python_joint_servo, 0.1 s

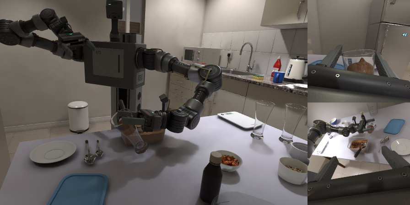R joints 104 29 -56 140 -61 -6 -30, 376 23 362, 24 85 -47, 92 -36 -17, 110. L joints 76 70 -115 96 43 28 -102, 588 351 166, 62 -77 15, -77 -63 -12, 81. Torso joints 600. Camera 1111 634 404, -91 -30 -29, -33 94 6
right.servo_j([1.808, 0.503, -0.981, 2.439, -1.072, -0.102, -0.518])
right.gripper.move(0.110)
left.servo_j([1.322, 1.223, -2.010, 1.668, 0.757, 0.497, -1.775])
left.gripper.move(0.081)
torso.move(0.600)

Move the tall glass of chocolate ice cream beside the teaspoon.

right.servo_j([1.809, 0.503, -0.981, 2.441, -1.072, -0.102, -0.516])
left.servo_j([1.332, 1.241, -2.015, 1.689, 0.744, 0.490, -1.791])
left.gripper.move(0.071)
